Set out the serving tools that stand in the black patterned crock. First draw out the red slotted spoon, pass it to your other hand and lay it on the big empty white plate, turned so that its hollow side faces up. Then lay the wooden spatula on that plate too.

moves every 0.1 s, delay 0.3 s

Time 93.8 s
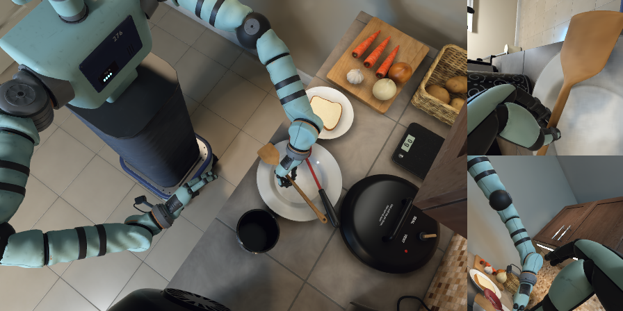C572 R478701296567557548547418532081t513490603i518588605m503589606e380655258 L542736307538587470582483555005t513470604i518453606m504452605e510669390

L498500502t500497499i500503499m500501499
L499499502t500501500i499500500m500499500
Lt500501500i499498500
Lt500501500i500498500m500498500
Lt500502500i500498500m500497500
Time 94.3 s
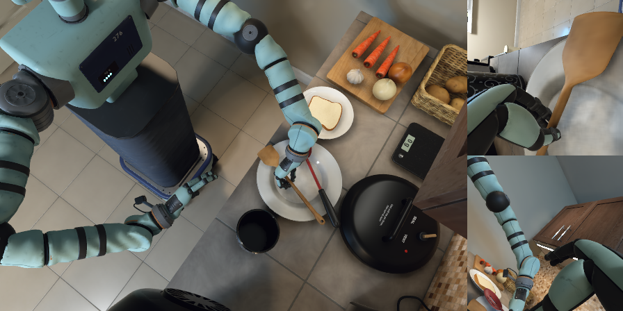C572 R478701296567557548547418532081t513490603i518588605m503589606e380655258 L542740307538587469582483555006t513471604i518453606m504451606e509672389

Lt500505500i500493499m500494500
Lt500507500i500491499m500493500
Lt500505500
Li500497500
hold
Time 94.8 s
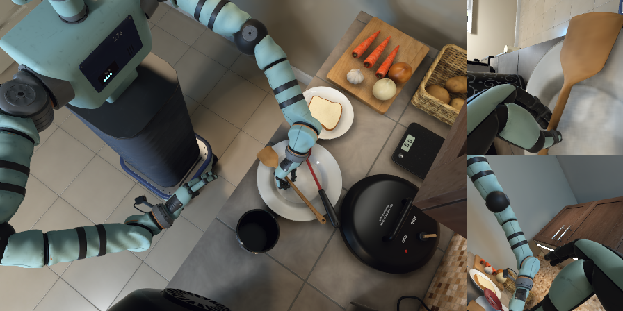C572 R478701296567557548547418532081t513490603i518588605m503589606e380655258 L542740307538587469582483555014t513474605i518449606m504447606e509672389

hold
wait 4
L497494503
L495489505
L493484508
L491478511t500502500i500498500m500498500
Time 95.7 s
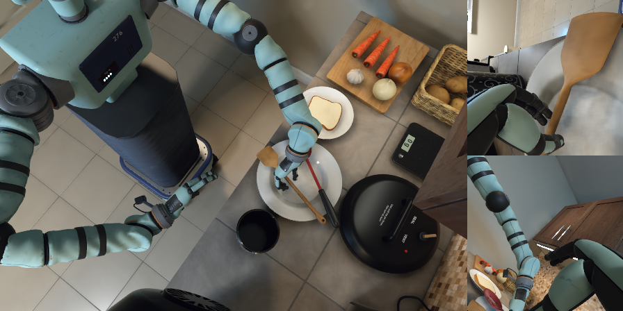C572 R478701296567557548547418532081t513490603i518588605m503589606e380655258 L542740307538587469582483555024t513479605i518442605m504442606e509672389

L490472517t500508500i500493500m500492500
L490467523500501500500t500513500i500487500m500487500
L489464527t500517500i500484500m500484500
L489462530t500518500i500483500m500483500
L489461531t500518499i500485500m500482499
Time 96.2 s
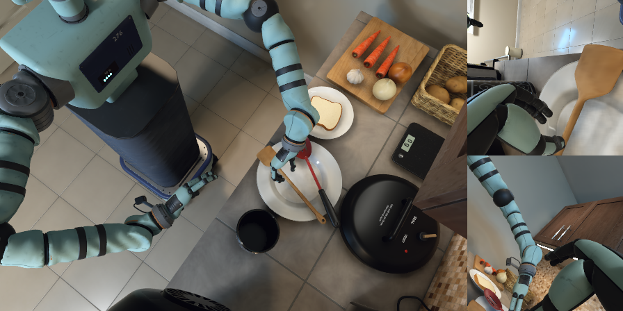C572 R478701295567557548547418532081t513490603i518588605m503589606e380655258 L538728312539587469582483555033t513483605i518438605m504437606e515661398

L490462531t500514498i500490499m500486499
L490462531i500493498
L490463529
L492470523
L495479516
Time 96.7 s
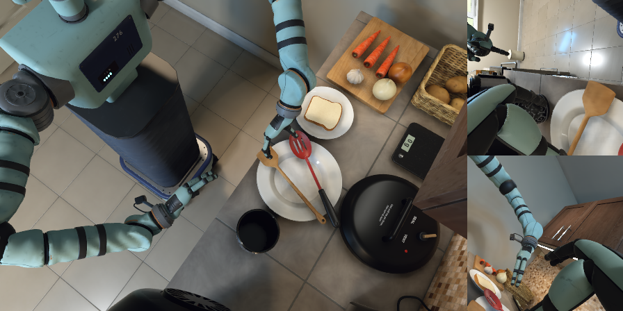C572 R478701296567557548547418532081t513490603i518588605m503589606e380655258 L532708328539587469582483554081t512508604i518415605m504412605e519642417

L497489508i500499500
L499496503
hold
hold
hold
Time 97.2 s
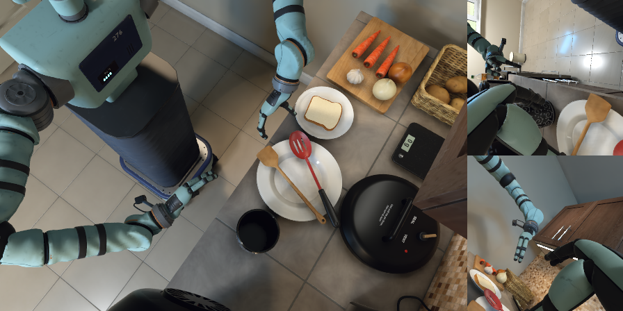C572 R478701296567557548547418532081t513490603i518588605m503589606e380655258 L529697337538587469582483554081t512511603i518411604m504410605e517633429

hold
hold
hold
hold
hold
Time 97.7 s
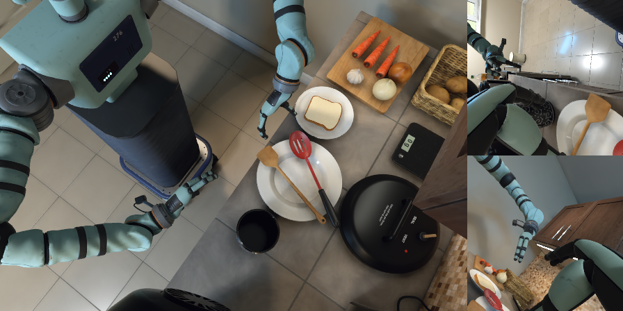C572 R479701296567557548547418532081t513490603i518588605m503589606e380655258 L529697337538587469582483554081t512511603i518411604m504410605e517633429

hold
hold
hold
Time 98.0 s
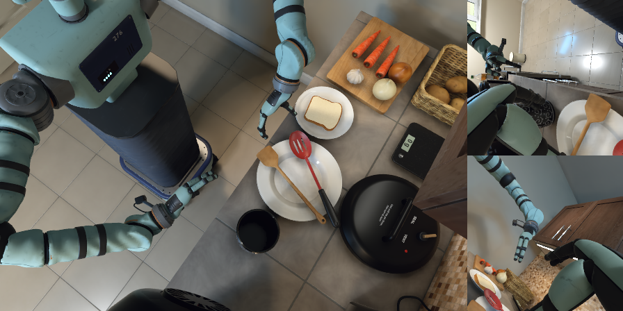C572 R479701296567557548547418532081t513490603i518588605m503589606e380655258 L529697337538587469582483554081t512511603i518411604m504410605e517633429

hold
hold
hold
hold
hold
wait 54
done
